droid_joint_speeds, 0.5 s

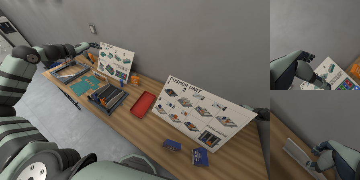R joints 120 51 -5 61 -9 -21 -24, 558 -574 73, 6 16 -98, 94 -35 0, 27, tips 12 20 104, 20 59 105, 5 61 105, -8 34 55. L joints 100 80 110 95 45 -14 -84, 564 353 372, 51 -33 -80, -74 31 -60, 81, tips 13 10 103, 18 -89 104, 3 -89 105, -11 -90 102. Torso joints 765. Base. Camera 130 17 636, 64 15 -75, 23 -97 0

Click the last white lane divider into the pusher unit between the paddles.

[-0.25, 0.02, 0.12, -0.11, -0.08, 0.05, 0.02, 0.82, -0.001, 0.004, 0.000, 0.000, -0.015, 0.000, 0.000, -0.011, 0.000, 0.000, 0.001, 0.002, 0.00, 0.00, 0.00, 0.00, 0.00, 0.00, 0.00, 0.00, 0.000, 0.000, 0.000, 0.000, 0.000, 0.000, 0.000, 0.000, 0.000, 0.000, 0.000, 0.000, 0.000, 0.000, 0.000, 0.000]
